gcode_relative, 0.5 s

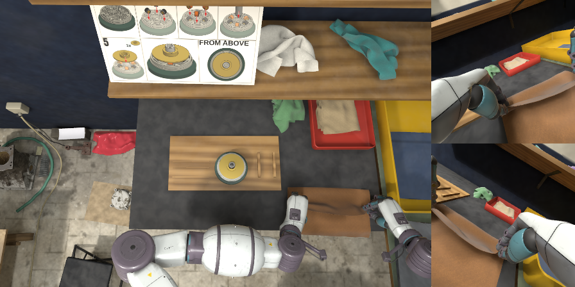R 619 -161 71, 14 12 -98, 96 24 17, 0, tips 21 51 153, 33 62 155, 6 64 154. L 583 97 72, 22 -21 -95, -97 -10 -20, 0, tips 20 -50 154, 30 -64 155, 6 -61 155. Base. Camera 458 383 1209, 25 5 -97, 19 -98 0

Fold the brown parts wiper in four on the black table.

T1 G91 G1 X-42.3 Y-5.4 Z-19.5 A0.1 B-9.9 C2.0 S0.0
T2 G91 G1 X-40.5 Y-5.1 Z-19.5 A7.5 B-11.7 C-5.6 S0.0
